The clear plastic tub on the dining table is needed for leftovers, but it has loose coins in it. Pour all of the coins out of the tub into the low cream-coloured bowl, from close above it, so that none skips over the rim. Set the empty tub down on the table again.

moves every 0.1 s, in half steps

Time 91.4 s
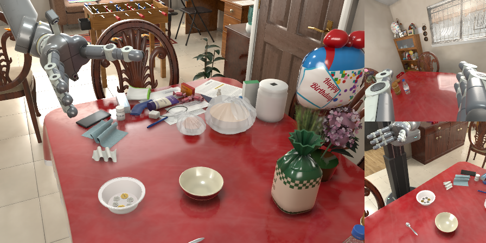C530 R460569416574507433434523429152t500408676i530590678m500590678r470590678e349516525

hold
Rt500498499i500503499m500503499r500503499
Rt500490494i500510495m500510495r500510495
Rt500480487i500520488m500520488r500520488
Rt500475482i500523485m500523485r500523485
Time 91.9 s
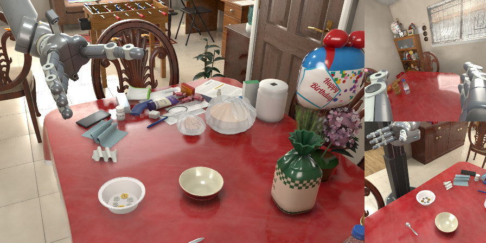C530 R460569417574507433434523429152t500396669i530603671m500603671r470603671e349516525

Rt500479483i500518487m500518487r500518487
Rt500487489i500511491m500511491r500511491
Rt500494495
Rt500498498i500503498m500503498r500503498
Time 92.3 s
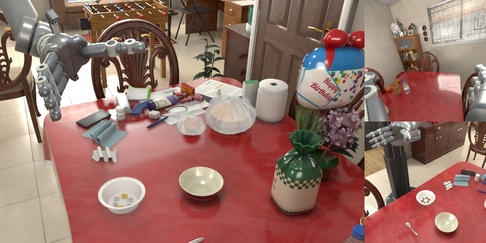C530 R460569417574507433434523429152t500380656i530617661m500617661r470617661e349516525

Rt500503502i500499501m500499501r500499501
R508508510501498502500t500508507i500494503m500494503r500494503
R519520525499496504500t500506505i500489507m500489507r500489507
R524536540501494508500t500505505i500495503m500495503r500495503
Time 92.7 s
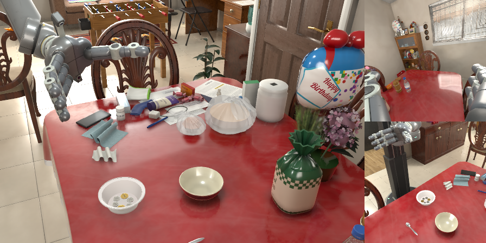C530 R463572420575509435435521427152t500386661i530610665m500610665r470610665e349517526

R524554553502492512500t500506505i500496503m500496503r500496503
R513568559503492514500t500503502i500499501m500499501r500499501
R505574559501490515500t500506503i500495503m500495503r500495503
R499578559501490515500t500502501i500498501m500498501r500498501
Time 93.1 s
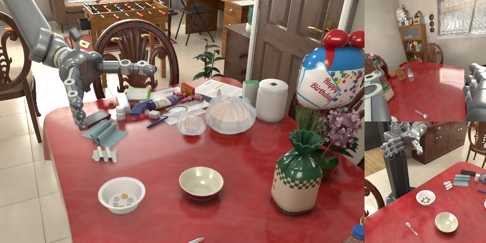C530 R465585432578516439437516424152t500390664i530608667m500608667r470608667e349524531

R492582558503490514500t500506504i500496502m500496502r500496502
R487584555503490516500t500511507i500495503m500495503r500495503
R482584552503490516500t500518509i500491504m500491504r500491504
R479584551503490516500t500514507i500493503m500493503r500493503e490522514
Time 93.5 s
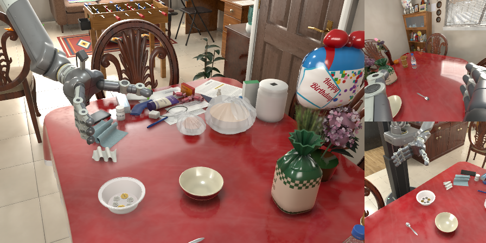C530 R463604444580525445441511420152t500400670i530602670m500602670r470602670e347529535

R478584547503490516500t500491495i500504498m500504498r500504498
R475586546501490516500t500486493
R475586544501490516500i500507497m500507497r500507497
R475586544503490514500
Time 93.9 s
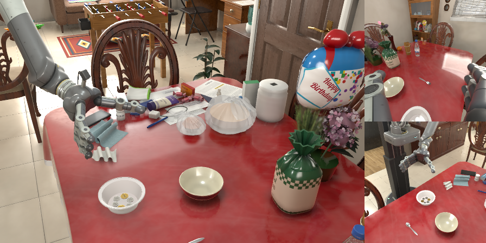C530 R457623455580534451447505416152t500394667i530605668m500605668r470605668e345536538

R474586542503490514500
R473586540503490516500
R473586540503490516500e507524508
R473588539501490516500e508530510
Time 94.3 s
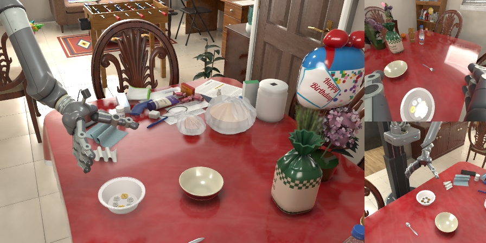C530 R451645465580544459454501411152t500392666i530606668m500606668r470606668e346543541

R470590537501490516500e513530508
R472590535503490516500e519530506
R474590530503490516500e527534504
R477588527503490516500e527532506
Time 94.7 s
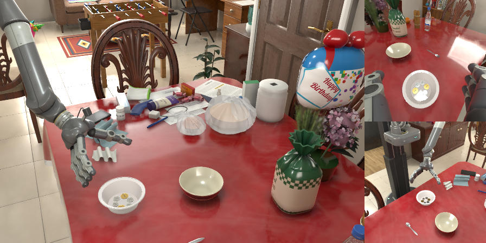C530 R444666473577553465460497408152t500392666i530606668m500606668r470606668e348552543

R480582522503492514500e530534503
R484570516502492512500e530530501
R491554509501494510500
R495532504
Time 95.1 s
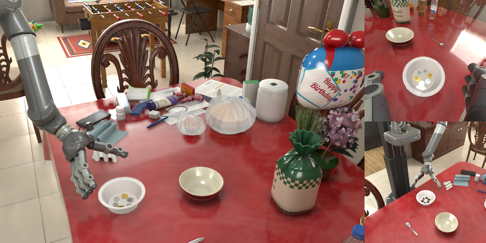C530 R442680476574559469465495407152t500392666i530606668m500606668r470606668e353560544

R498512501501498504500
hold
hold
R502502499
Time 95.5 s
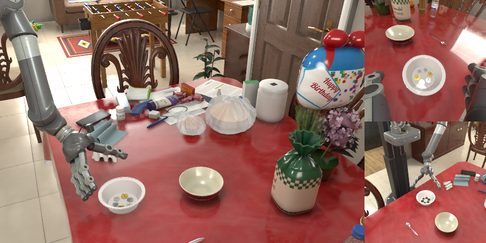C530 R441681476574560470466495406152t500392666i530606668m500606668r470606668e355560544

R509516497
R520532491
R527544487
R531550485t500504503i500496503m500496503r500496503
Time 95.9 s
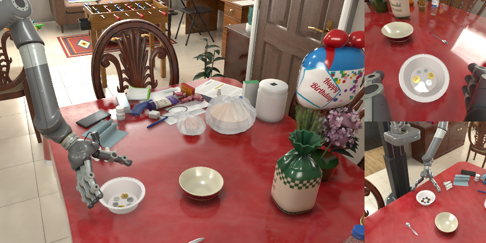C530 R445687474574560469465495406152t500392666i530606668m500606668r470606668e360566543

R527548487t500505504i500495504m500495504r500495504
R524542490i500495504m500495504r500495504
R518532492t500503502i500498501m500498501r500498501
R513522494t500502501i500498501m500498501r500498501
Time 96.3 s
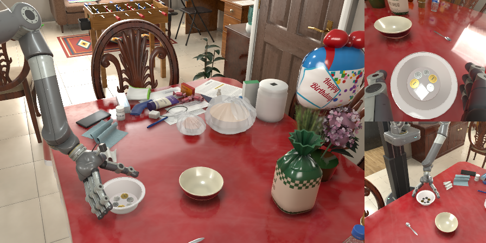C530 R451696472574560469465495406152t500396669i530602672m500602672r470602672e367575542

R505510496
hold
hold
R500500500t500508505i500492505m500492505r500492505
Rt500511506i500489506m500489506r500489506
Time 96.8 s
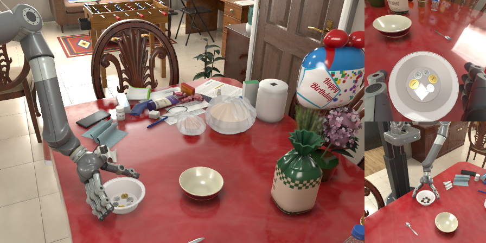C530 R452698471574560470466495406152t500398670i530599673m500599673r470599673e368577541

Rt500512505i500488505m500488505r500488505
Rt500511504i500489503m500489503r500489503
Rt500506502i500489501m500489501r500489501
Rt500494498i500488500m500498500r500488500
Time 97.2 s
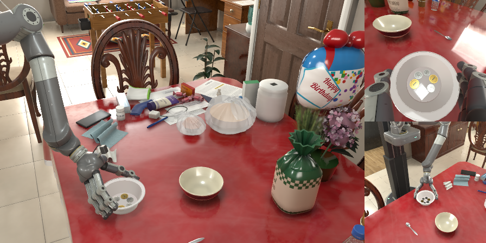C530 R452698471574560470466495406152t500410676i530586678m500587678r470586678e368577541

Rt500488495i500489500m500501501r500489500
Ri500489500m500501501r500489500
Ri500489500r500489500
Ri500489500r500489500
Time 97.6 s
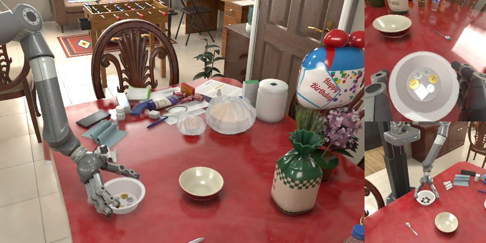C530 R452698471574560470466495406152t500399671i530570678m500587678r470570678e368577541

Rt500511505i500501500m500499500r500501500
Rt500516507i500502500m500496501r500502500
Rt500518507i500501500m500494501r500501500
Rt500513504i500497500m500493501r500497500
